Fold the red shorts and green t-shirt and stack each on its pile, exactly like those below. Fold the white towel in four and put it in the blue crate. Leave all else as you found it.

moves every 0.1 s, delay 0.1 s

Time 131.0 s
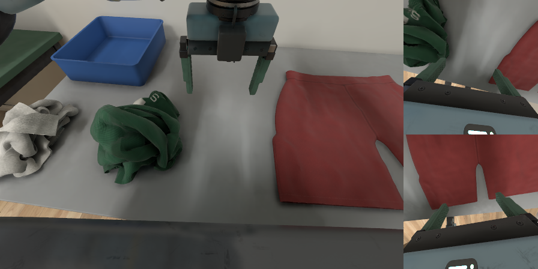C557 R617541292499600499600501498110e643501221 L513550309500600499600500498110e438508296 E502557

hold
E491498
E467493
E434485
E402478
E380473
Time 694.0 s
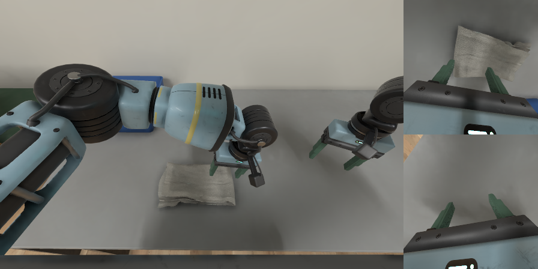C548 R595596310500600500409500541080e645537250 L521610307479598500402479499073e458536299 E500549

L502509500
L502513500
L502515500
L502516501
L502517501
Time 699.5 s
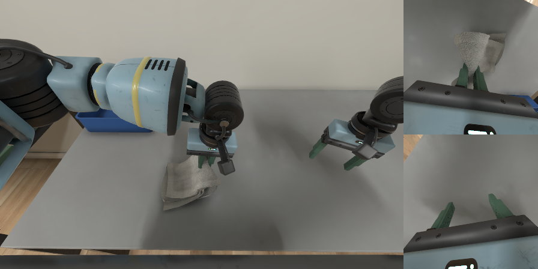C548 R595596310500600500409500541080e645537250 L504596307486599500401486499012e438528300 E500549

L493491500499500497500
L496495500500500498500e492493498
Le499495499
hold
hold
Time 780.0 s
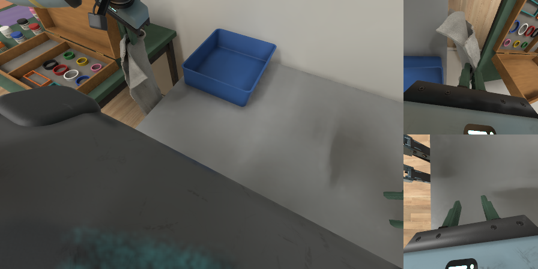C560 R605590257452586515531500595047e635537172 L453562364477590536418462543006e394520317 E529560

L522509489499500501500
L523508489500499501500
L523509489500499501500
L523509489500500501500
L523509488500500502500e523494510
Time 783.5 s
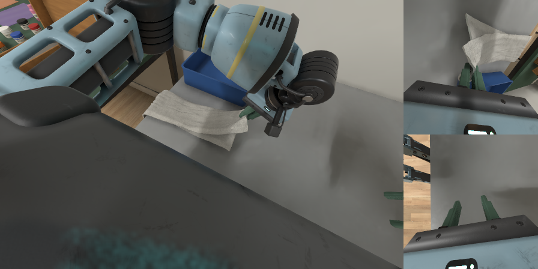C560 R604590257452586515531500595047e635537172 L536596322467590528420458542006e481528326 E529560

hold
hold
hold
hold
hold
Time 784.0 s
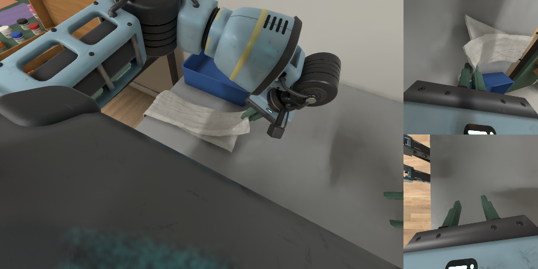C560 R604590257452586515531500595047e635537172 L537596322467591527420458542006e482529325 E529560

hold
hold
hold
hold
hold
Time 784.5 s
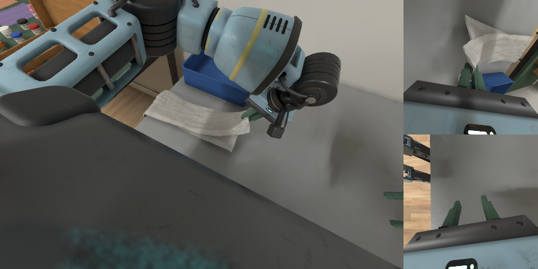C560 R604590257452586515531500595047e635537172 L537596322467591527420458542006e482529325 E529560

hold
hold
hold
L503503499500500501500
L505506499
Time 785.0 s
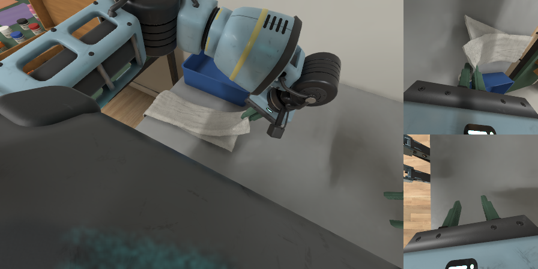C560 R604590257452586515531500595047e635537172 L537596322467590527420458542006e482529325 E529560

L507509498499499500500
L508510498499499500500
L509512498
L509513498499500501500
L509514498
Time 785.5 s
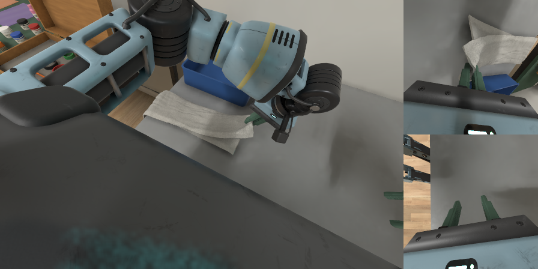C560 R604590257452586515531500595047e635537172 L541602321466590526420458542006e487532323 E529560

L509515498499499500500
L509516498
L508516499
L508516499
L507516499
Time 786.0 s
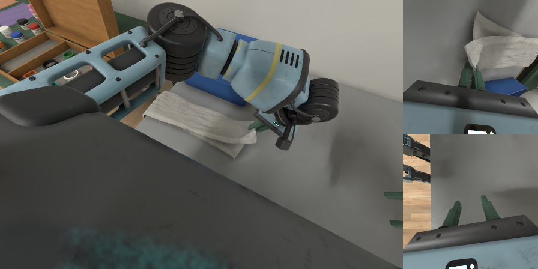C560 R604590257452586515531500595047e635537172 L546611320465591524420458542006e492538320 E529560

L506515498
L505514499
L504513499
L504510500
L502505500
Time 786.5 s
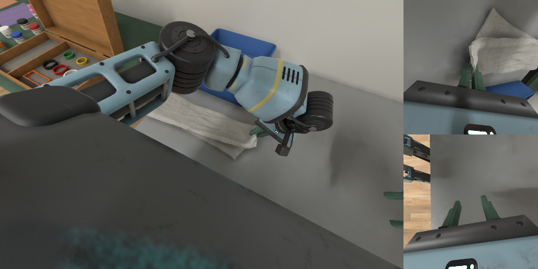C560 R604590257452586515531500595047e635537172 L549619319465591524420458542006e495544317 E529560

hold
L500500500
hold
hold
L498499501500500500510
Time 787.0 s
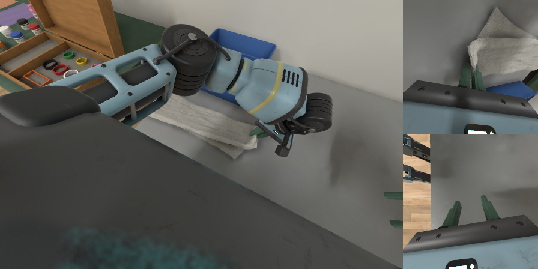C560 R604590257452586515531500595047e635537172 L549619319465591524420458542006e496545316 E529560

L494497503500500500533
L492495505
L491495505500500500529e493492506
L492496504
L493496504
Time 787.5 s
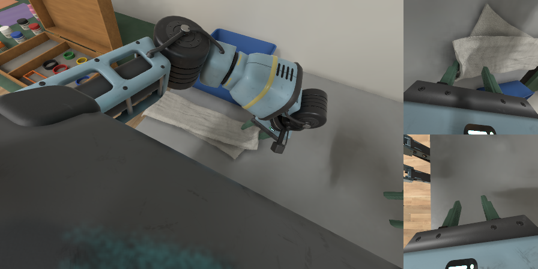C560 R605591258452586516531500595047e635537172 L546618322465591525419458542056e493543319 E529560

hold
L500498500
L505495497499500499500
L510490494498500497500
L513487493497500495500
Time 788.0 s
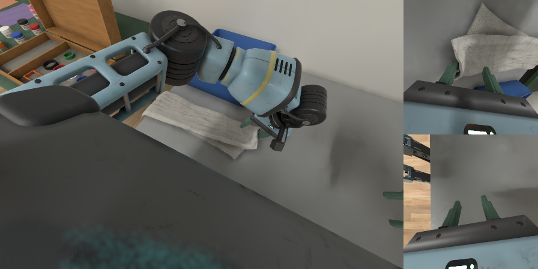C560 R605591257452586515531500595047e635537172 L546615321467591524419459542056e492541320 E529560

L513485494497500495500
L510484495497500495500
L506483496497501495497
L501481498497504494500
L498479500496507494500
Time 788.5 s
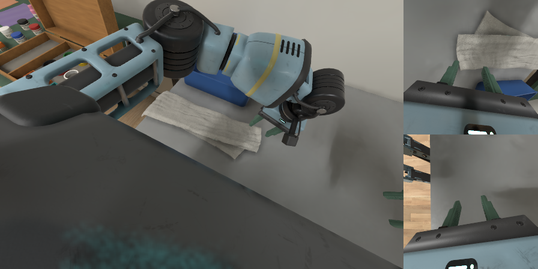C560 R605591258452586515531500595047e635537172 L551607319476595519416470545053e491537321 E529560

L494477501496508494500
L490477501496509494500
L488477501495509494500
L486479500495509494497
L484484501496510494500
